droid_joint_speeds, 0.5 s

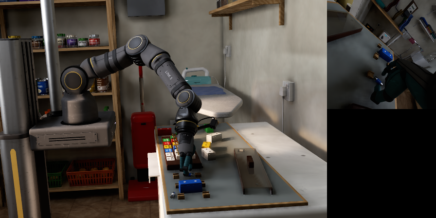R joints 8 63 -46 81 6 36 74, 414 -399 17, 0 0 -100, -30 -95 0, 18, tips 14 18 90, 14 60 91, 5 36 62. Torso joints 589. Base. Camera 304 -1425 399, 5 98 -18, 100 -6 -4

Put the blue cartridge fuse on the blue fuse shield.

[0.00, 0.02, 0.00, -0.01, 0.00, -0.01, 0.01, 0.85, 0.001, 0.013, -0.001, 0.002, -0.010, -0.003, 0.000, 0.000, 0.000, 0.000, 0.000, 0.000, 0.000]
